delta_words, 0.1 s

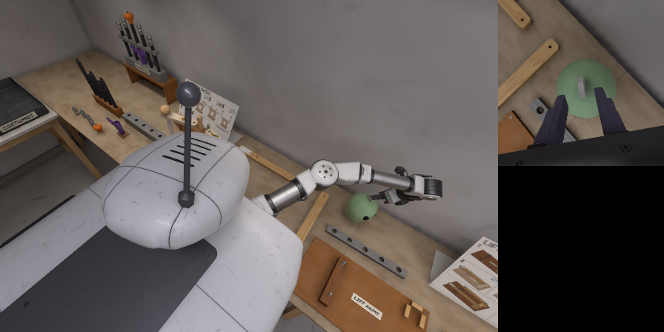R 592 814 486, -17 90 40, 92 0 39, 35. Base. Camera 1050, 4 79 61, 100 -5 0

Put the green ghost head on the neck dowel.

R left 2 down 13 away 4 cw 4
